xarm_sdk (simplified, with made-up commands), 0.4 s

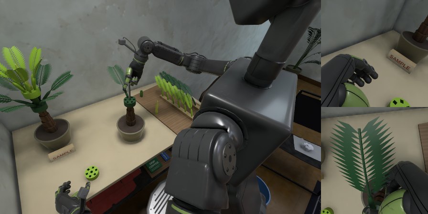R 518 -10 299, -22 75 -63, 61 -40 -68, 14, tips 15 27 125, 15 67 125, 6 45 65, -10 42 58, -22 41 52. L 393 375 87, 52 -63 -58, -77 -64 0, 58, tips 15 -11 124, 21 -83 126, 4 -83 125, -13 -84 122, -28 -85 109. Base. Camera 28 416 745, 40 -64 -66, -80 -60 9
right.set_servo_cartesian([517.9, -9.5, 299.5, -132.6, -21.8, 35.2])
right.set_gripper_position(125)
right.move_thumb(15.3, 26.7, 124.5)
right.move_index(14.9, 66.9, 125.3)
right.move_middle(6.4, 44.6, 65.0)
right.move_ring(-10.2, 41.6, 58.0)
right.move_little(-22.1, 40.6, 52.4)
left.set_servo_cartesian([393.4, 374.7, 86.6, -179.6, -54.7, -50.5])
left.set_gripper_position(510)
left.move_thumb(15.0, -10.5, 124.4)
left.move_index(21.4, -83.2, 125.5)
left.move_middle(4.2, -83.1, 125.2)
left.move_ring(-12.5, -83.6, 121.6)
left.move_little(-27.7, -85.2, 109.2)
base.move(0.0, 0.0, 0.0)

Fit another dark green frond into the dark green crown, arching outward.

right.set_servo_cartesian([521.5, -23.5, 310.4, -132.6, -21.8, 35.2])
right.set_gripper_position(120)
right.move_thumb(14.7, 27.0, 124.5)
right.move_index(15.4, 66.8, 125.3)
right.move_middle(6.5, 43.7, 73.4)
right.move_ring(-10.2, 40.0, 65.4)
right.move_little(-21.5, 38.8, 59.7)
left.set_servo_cartesian([393.3, 374.6, 86.6, -179.7, -54.7, -50.4])
left.set_gripper_position(514)
left.move_thumb(15.1, -10.5, 124.4)
left.move_index(21.6, -83.2, 125.2)
left.move_middle(4.3, -82.9, 125.1)
left.move_ring(-12.4, -83.6, 121.2)
base.move(0.0, 0.1, 0.0)
